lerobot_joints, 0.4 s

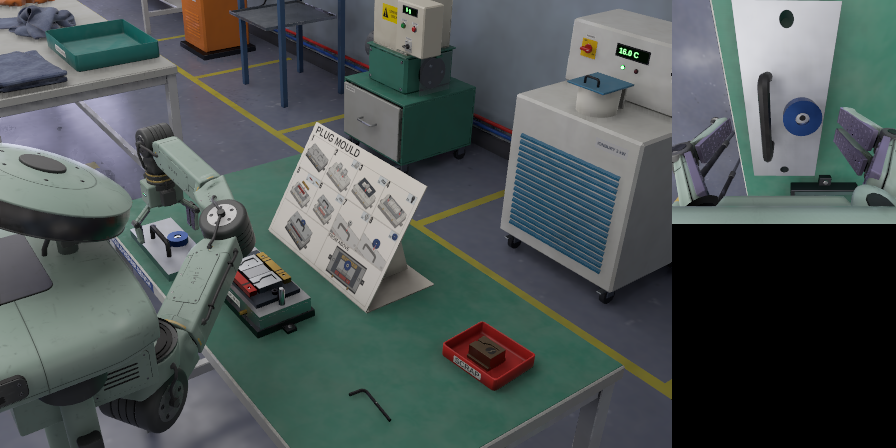R joints -32 108 -91 61 -73 98 5, 500 570 50, 0 0 -100, 100 0 0, 120. Torso joints 505. Base. Camera -31 -950 984, 48 72 -50, 83 -56 0
{"j1.pos": -32.4, "j2.pos": 108.4, "j3.pos": -91.1, "j4.pos": 61.3, "j5.pos": -73.3, "j6.pos": 97.8, "j7.pos": 4.6, "grip.pos": 100, "t1.pos": 505.5, "forward.pos": 0.0, "left.pos": 0.0, "turn_left.pos": 0.0}

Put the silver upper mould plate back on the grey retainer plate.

{"j1.pos": -31.2, "j2.pos": 105.6, "j3.pos": -92.6, "j4.pos": 64.5, "j5.pos": -74.9, "j6.pos": 94.4, "j7.pos": 6.3, "grip.pos": 100, "t1.pos": 505.5, "forward.pos": 0.1, "left.pos": -0.1, "turn_left.pos": 0.0}
